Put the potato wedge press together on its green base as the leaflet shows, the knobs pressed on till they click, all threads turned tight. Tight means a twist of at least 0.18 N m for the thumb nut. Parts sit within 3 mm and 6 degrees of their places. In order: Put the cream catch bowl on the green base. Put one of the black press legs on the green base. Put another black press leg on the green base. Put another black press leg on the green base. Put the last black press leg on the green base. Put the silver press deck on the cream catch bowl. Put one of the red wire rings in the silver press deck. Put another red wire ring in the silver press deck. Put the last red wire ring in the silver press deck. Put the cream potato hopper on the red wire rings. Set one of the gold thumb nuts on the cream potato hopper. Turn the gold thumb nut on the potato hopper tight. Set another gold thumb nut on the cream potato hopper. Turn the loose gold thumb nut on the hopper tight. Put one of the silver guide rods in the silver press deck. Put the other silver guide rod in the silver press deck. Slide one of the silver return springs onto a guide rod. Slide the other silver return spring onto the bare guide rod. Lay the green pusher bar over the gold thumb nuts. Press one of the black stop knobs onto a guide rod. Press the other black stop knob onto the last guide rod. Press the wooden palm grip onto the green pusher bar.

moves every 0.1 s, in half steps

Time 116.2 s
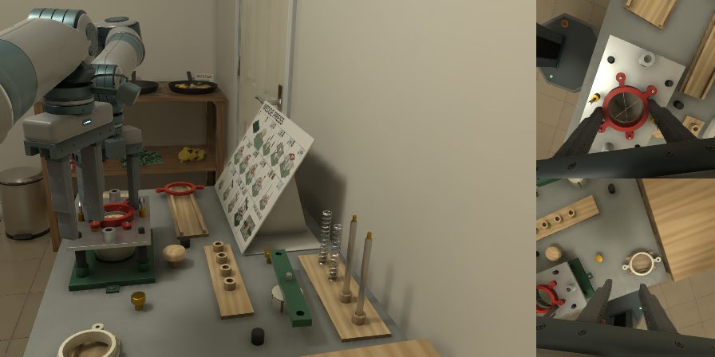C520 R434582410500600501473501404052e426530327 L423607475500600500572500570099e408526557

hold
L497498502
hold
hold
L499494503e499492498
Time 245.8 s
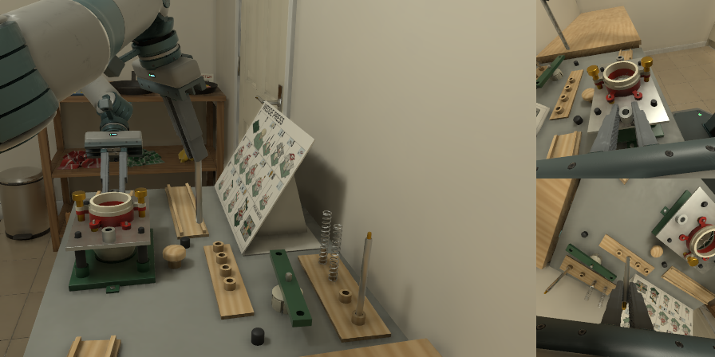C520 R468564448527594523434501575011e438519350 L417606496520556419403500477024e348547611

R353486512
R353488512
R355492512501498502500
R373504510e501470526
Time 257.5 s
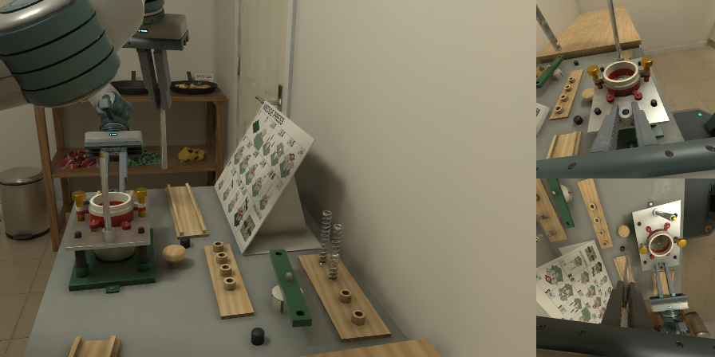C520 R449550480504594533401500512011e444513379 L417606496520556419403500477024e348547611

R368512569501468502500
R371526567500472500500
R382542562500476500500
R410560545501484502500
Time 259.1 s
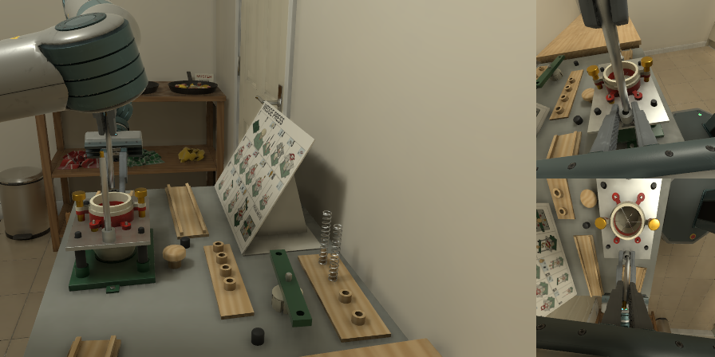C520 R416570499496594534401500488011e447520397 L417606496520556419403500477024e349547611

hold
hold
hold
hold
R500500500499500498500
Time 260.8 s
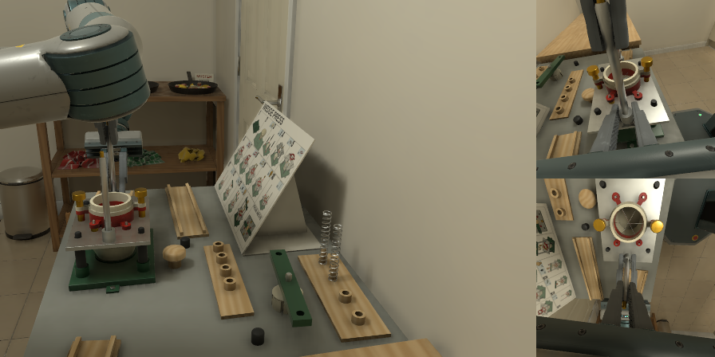C520 R416575499496594534401500488011e448523397 L417606496520556419403500477024e349547611

R499508498
R498504497
hold
hold
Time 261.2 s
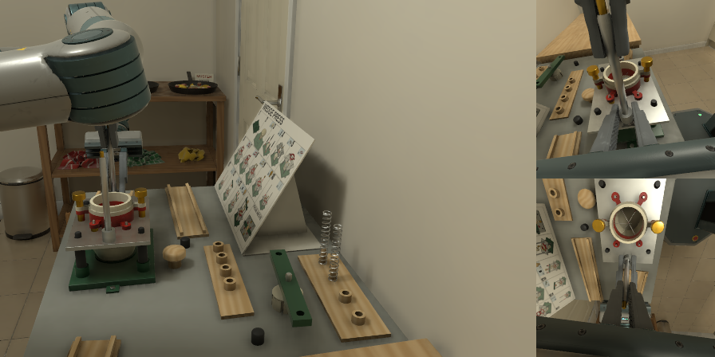C520 R416577499496594533401500488011e448524397 L417606496520556419403500477024e349547611

hold
R499498498500498500513
hold
hold
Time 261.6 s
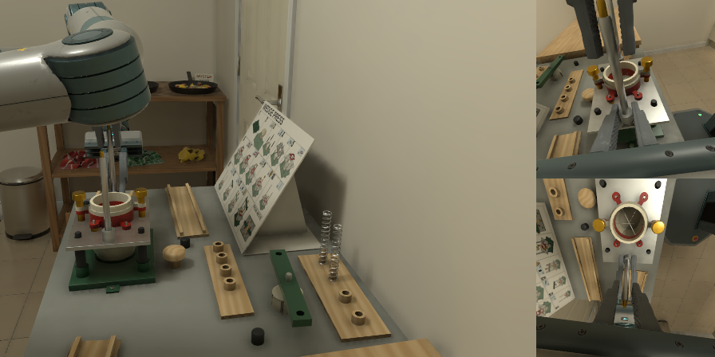C520 R416577499496594533401500487024e448524397 L417606496520556419403500477024e349547611

R498500497
hold
hold
R499486498
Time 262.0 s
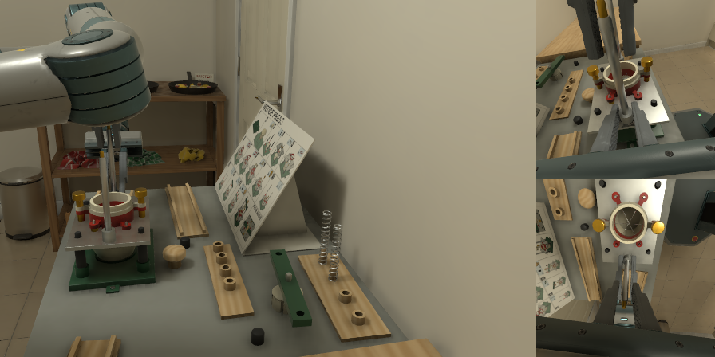C520 R416577499496594533401500487024e448524397 L417606496520556419403501477024e349547611

R499464498
R499442498
R499428498
R512428492497496499500
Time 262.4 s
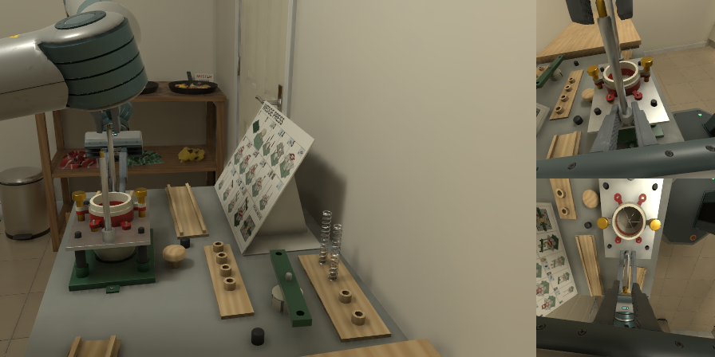C520 R416568499496594533401500487024e447519398 L417606496520556419403501477024e349547611

R535430483494488499500
R567452471489478498500
R601478460485468496500
R624506451481462494500
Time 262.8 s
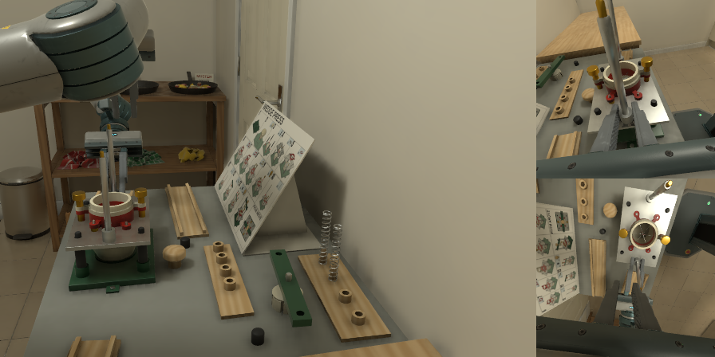C520 R430559494493596526404500472024e446516396 L417606496520556419403501477024e349547611

R635522449480458492500e505518497
R635530449479454490503
R633534447478450486500
R635538446477448484500
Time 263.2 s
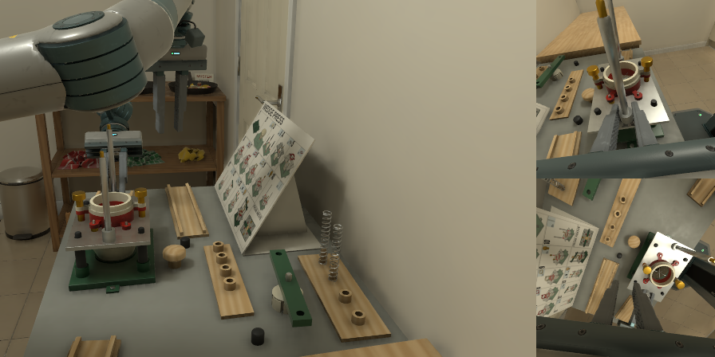C520 R454565485493599511416500446027e447519396 L417606496520556419403501477024e348547611

R636540447478448481500
R637544449479448480505
R637544452482446478500
R638546451483446475503
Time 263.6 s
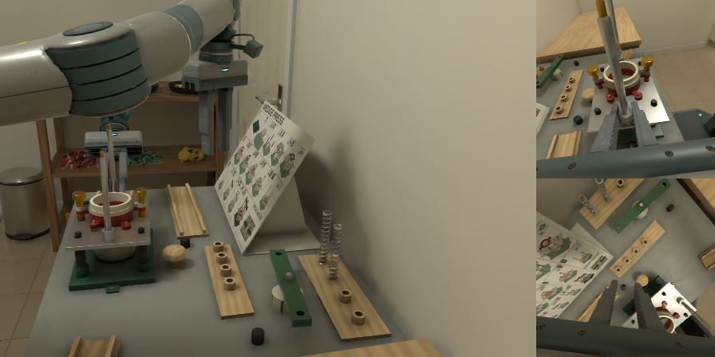C520 R479572476502600498438500421035e448522399 L417606496520556419403501477024e348547611

R640546452485448474500
R638548453486448473500
R639548455489450474500
R639548458492452474500
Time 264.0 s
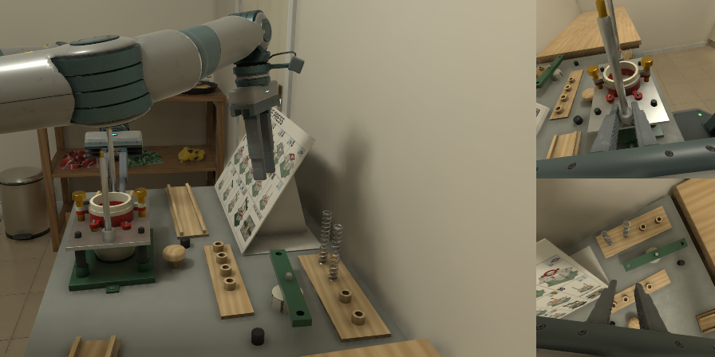C520 R504581468517598493466500406035e448525400 L417606496520556419403501477024e348547611

R637550459495454475500
R634552461496458476500
R629552462497462478500
R611550467498472482500
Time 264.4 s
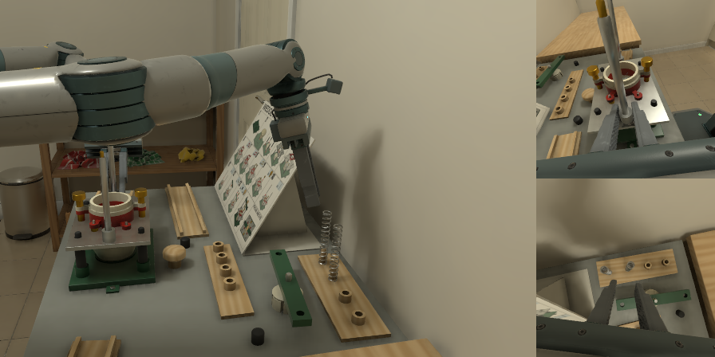C520 R527591462530595497491500400035e449531400 L417606496520556419403501477024e348547611

R584544474499484488500
R552530484
R526514492
hold
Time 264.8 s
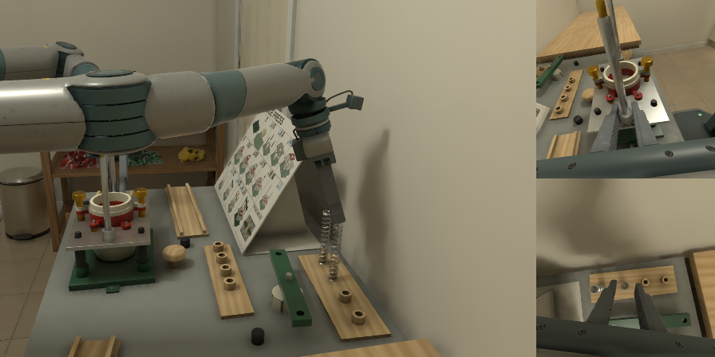C520 R537596459533594498496500400035e449536404 L417606496520556419403500477024e348547611

hold
hold
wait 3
R496500498
hold
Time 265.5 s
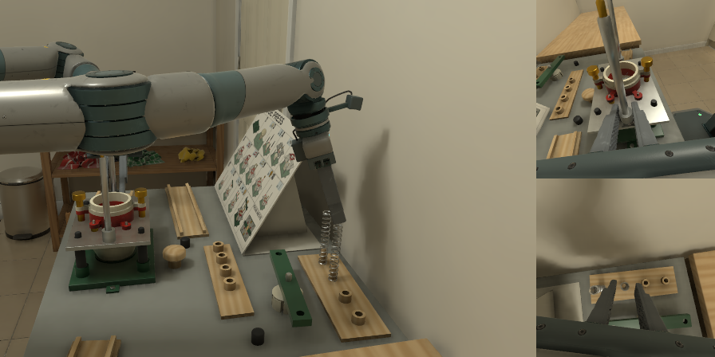C520 R537596459534594498495500400035e449536404 L417606496520556419403501477024e348547611

hold
R497498499
hold
hold
R499512498
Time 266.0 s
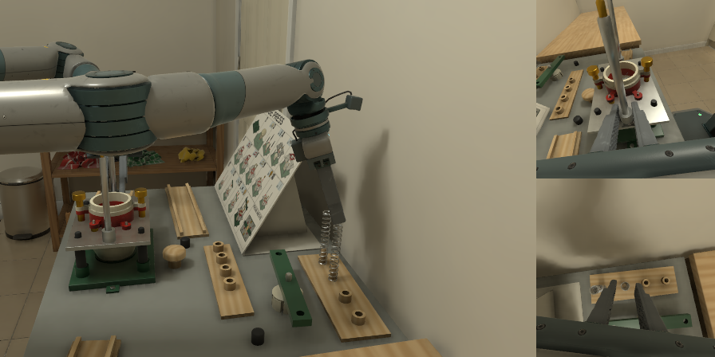C520 R537596459534594498495500400035e449536404 L417606496520556419403501477024e348547611

R501526497501500497500
R499544498
R498548497
R498544497
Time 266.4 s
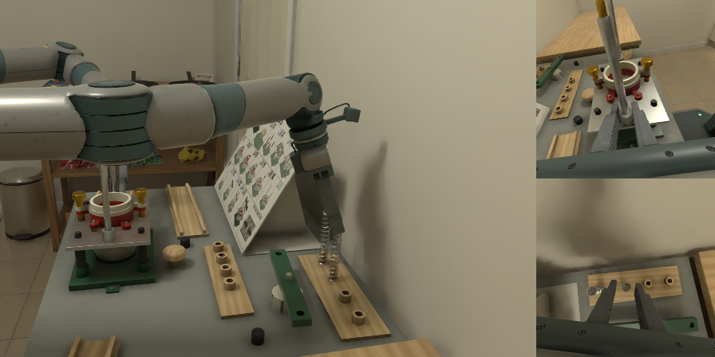C520 R537603459535594498495500400035e449540403 L417606496520556419403501477024e348547611

R498536497
R498520497
hold
R498500497
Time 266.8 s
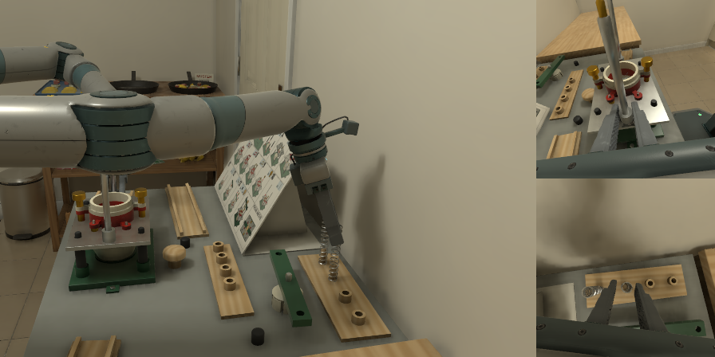C520 R537608459535594498495500400035e449542403 L417606496520556419403501477024e348547611

R498500497500500500475
hold
hold
hold
hold
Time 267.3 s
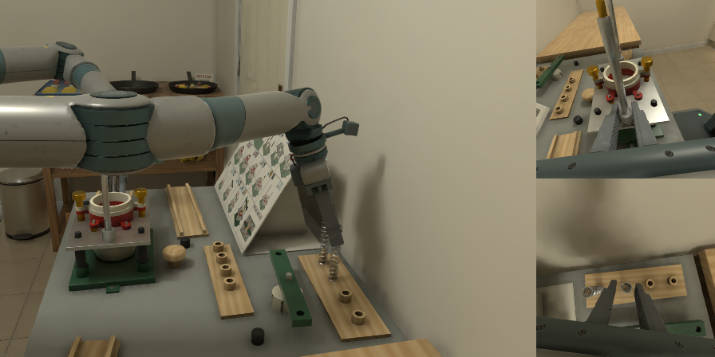C520 R537608459535594498495500400033e449542403 L417606496520556419403501477024e348547611

hold
hold
hold
R496498498500500500492
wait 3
R499498498
R499494498
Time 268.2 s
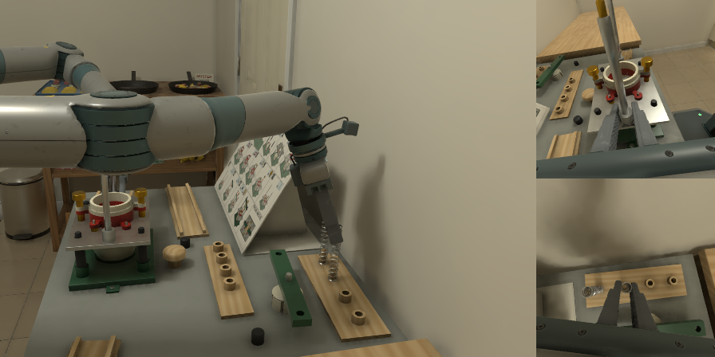C520 R537608459535594498495500400017e449542403 L417606496520556419403501477024e348547611

R499474498
R498450497
R496430498
R491422497
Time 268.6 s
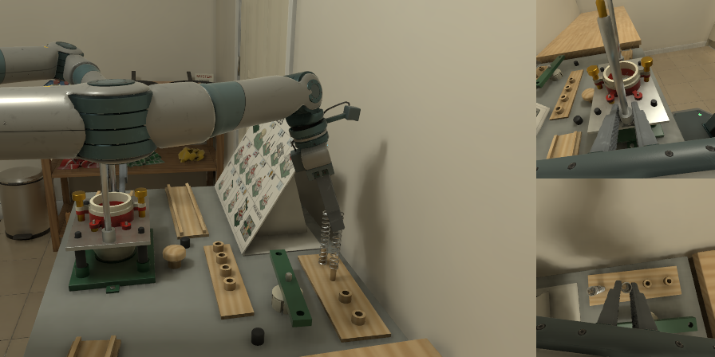C520 R537599459535594498495500400017e449539403 L417606496520556419403500477024e348547611

R462418494
R429412493
R400412489501500502500
R383412489
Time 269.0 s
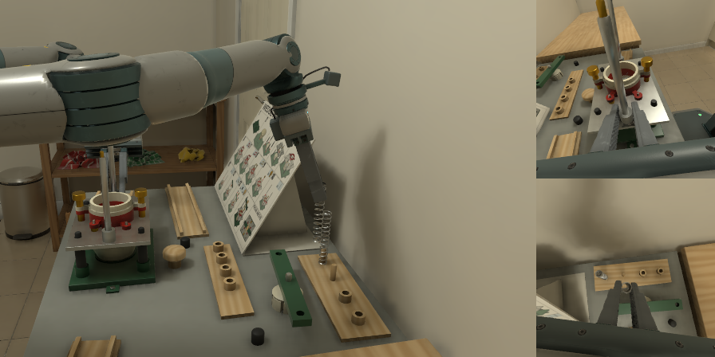C520 R524584458536593498495500400017e449530393 L417606496520556419403500477024e348547611

R376416489
R374418490
R373420488
R371422489
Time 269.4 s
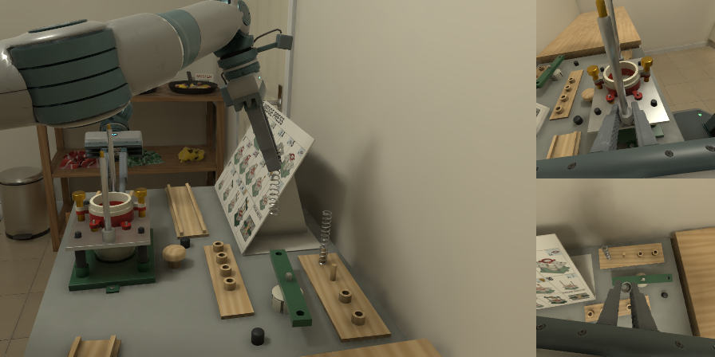C520 R502569457535594499495500400017e447521381 L417606496520556419403500477024e348547611

R370422488
R370424488
R368424489
R368426489e471428479
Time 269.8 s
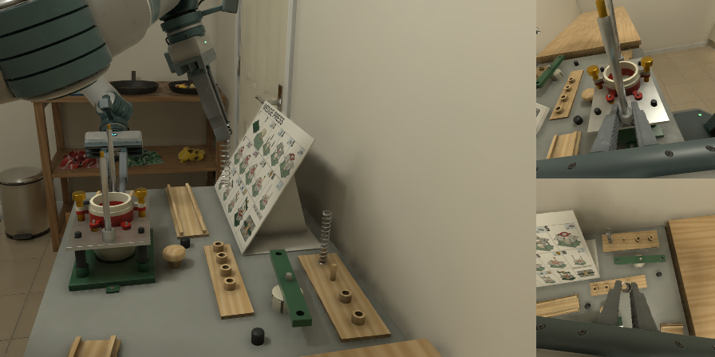C520 R482558455535594499495500400017e443512374 L417606496520556419403500477024e348547611

R368426489e463412482
R367428490e460412484
R364430489501500502500e453408489
R364432489e453414491
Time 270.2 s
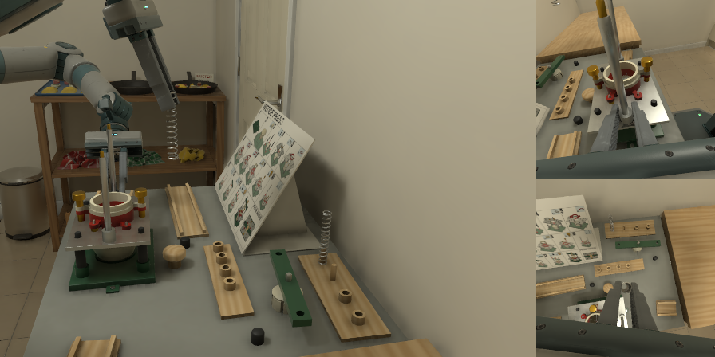C520 R456543453536593499495500400017e436496370 L417606496520556419403500477024e348547611

R363434488e454422497
R366442488e461436503
R381464490e468450507
R402490492
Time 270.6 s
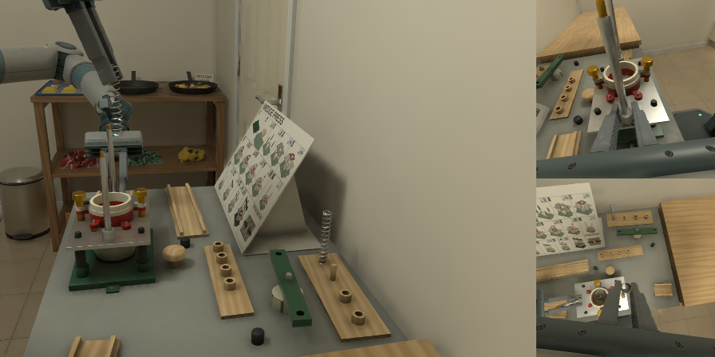C520 R433534452536593499495501400017e428483370 L417606496520556419403500477024e349547611

R438518494
R471536496
R492532498
hold
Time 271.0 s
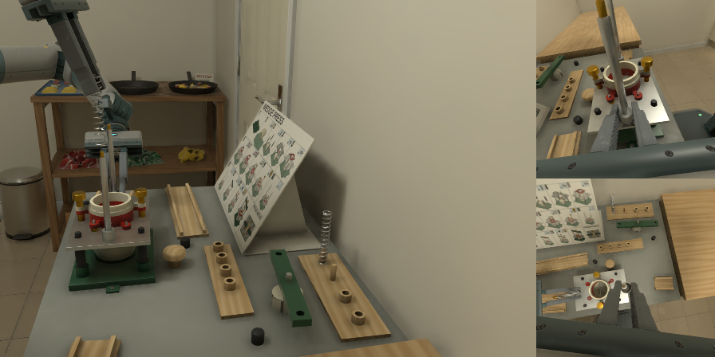C520 R428539451535594499495500400017e428482371 L417606496520556419403500477024e349547611

hold
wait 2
R496502498
R497504499
R497508499499502498500
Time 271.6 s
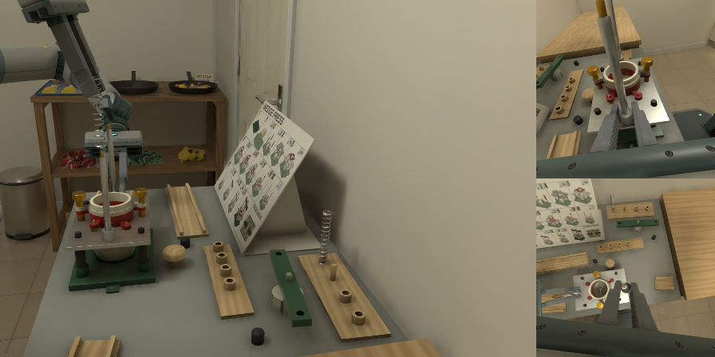C520 R428540451535594499495500400017e428483371 L417606496520556419403500477024e348547611

R499510498
R499512498
R499512498
R498512497
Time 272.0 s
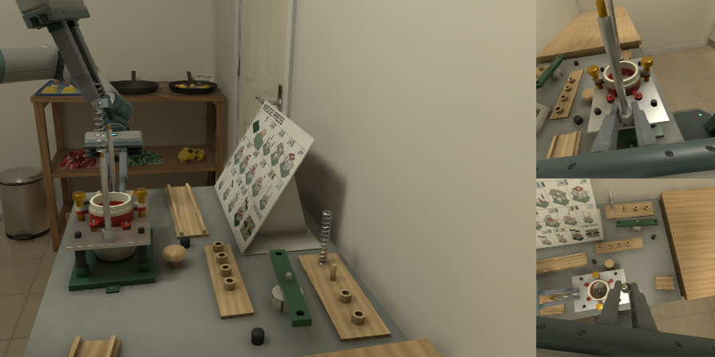C520 R428542452535594498494500400017e429483372 L417606496520556419403500477024e349547611

R498512497
R498512497
R499512498
hold
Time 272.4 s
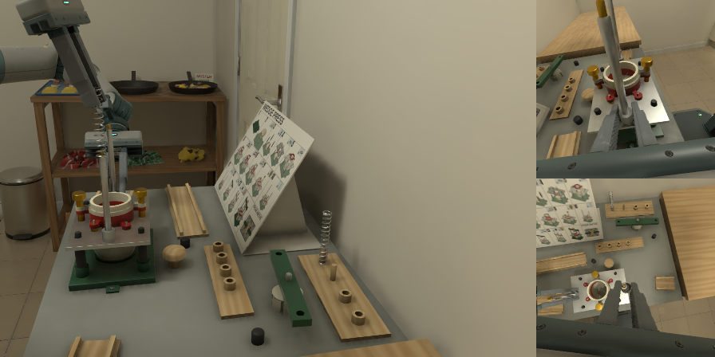C520 R428545451535594498494500400017e430484372 L417606496520556419403500477024e348547611

hold
hold
hold
R498514497
R498532497500498500500e509516499
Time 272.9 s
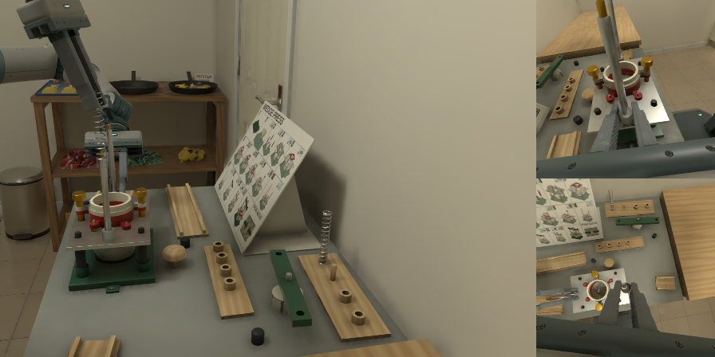C520 R428547451535594498494500400017e430485372 L417606496520556419403500477024e349547611

R499552496e514524500
R499562496e520530501
R499572498501500502500e525538505
R499578498e527542508
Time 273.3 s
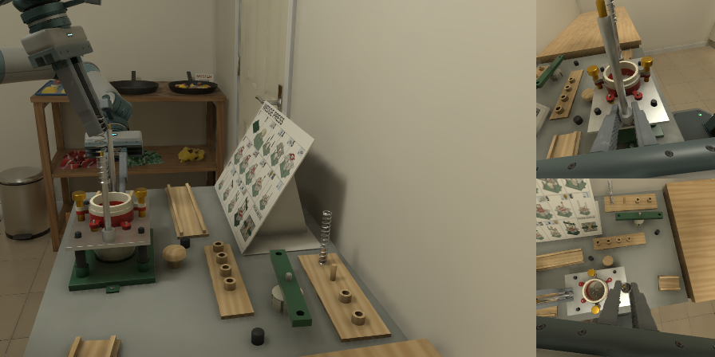C520 R428557451535594498495500400017e433489373 L417606496520556419403500477024e348547611

R499582498
R498580497
R496576498
R497566499
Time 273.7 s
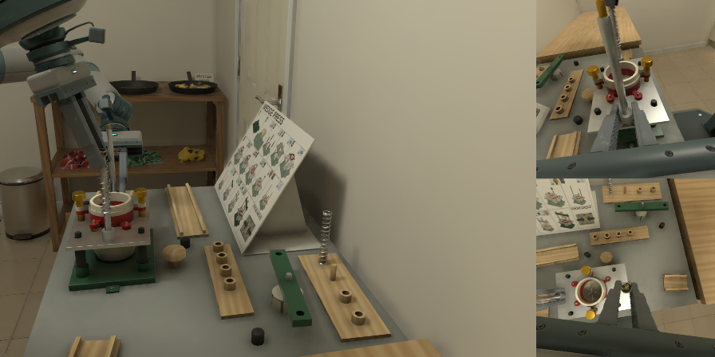C520 R428573451535594498495500400017e438497375 L417606496520556419403500477024e348547611

R499554498
R499540498
R498522497
hold
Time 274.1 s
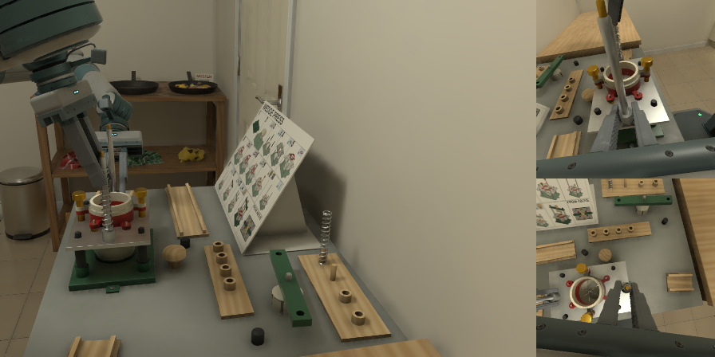C520 R428580451535594498495500400017e441503377 L417606496520556419403500477024e348547611

hold
hold
hold
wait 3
R501500497500500500513
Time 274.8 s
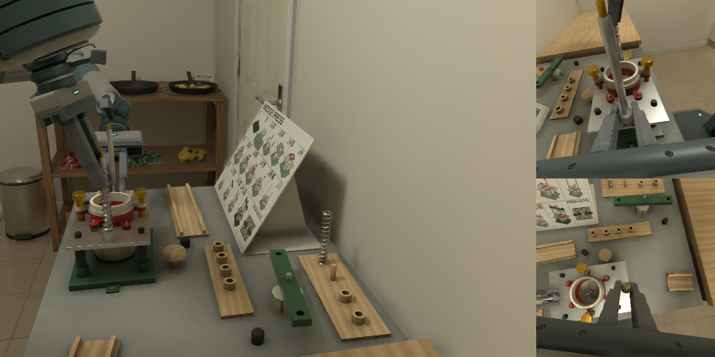C520 R428580451535594498495500400018e441503377 L417606496520556419403500477024e348547611

hold
hold
R499498498
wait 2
R497486499e494488499
